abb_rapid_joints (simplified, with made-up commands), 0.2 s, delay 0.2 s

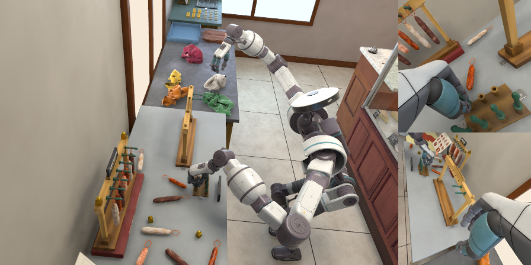R joints -23 107 95 92 115 -89 -19, 657 -454 344, 0 0 -100, 70 72 0, 37, tips 22 29 153, 30 87 155, 6 86 154. L joints 114 67 -67 118 63 -78 50, 738 308 61, 0 0 -100, -100 0 0, 0, tips 21 -46 153, 24 -70 155, 9 -54 90. Torso joints 276. Base. Camera 758 1468 1332, 0 -78 -62, -100 -6 8
T_ROB_R: MoveAbsJ [-22.7,106.6,95.0,92.1,115.4,-89.4,-18.9], v10, fine, tool0;
T_ROB_R: g_MoveTo 36.8;
T_ROB_R: Set_thumb [21.6,29.3,153.4];
T_ROB_R: Set_index [30.4,86.9,155.1];
T_ROB_R: Set_middle [5.6,86.2,154.2];
T_ROB_L: MoveAbsJ [113.5,66.6,-66.8,117.7,62.5,-78.1,50.1], v10, fine, tool0;
T_ROB_L: g_MoveTo 0.0;
T_ROB_L: Set_thumb [21.5,-45.8,153.4];
T_ROB_L: Set_index [24.4,-69.6,155.3];
T_ROB_L: Set_middle [8.8,-54.1,90.4];
Set_torso [275.5];
Set_base [0.0,0.0,0.0];

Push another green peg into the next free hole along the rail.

T_ROB_R: MoveAbsJ [-22.7,106.6,95.0,92.1,115.4,-89.4,-19.0], v10, fine, tool0;
T_ROB_R: Set_thumb [21.8,29.4,153.4];
T_ROB_R: Set_index [30.3,86.9,155.1];
T_ROB_R: Set_middle [5.7,86.2,154.2];
T_ROB_L: MoveAbsJ [116.1,64.5,-65.0,118.9,61.8,-81.4,50.0], v200, fine, tool0;
T_ROB_L: Set_thumb [22.5,-58.9,149.3];
T_ROB_L: Set_index [26.4,-56.3,151.1];
T_ROB_L: Set_middle [8.8,-54.0,84.1];
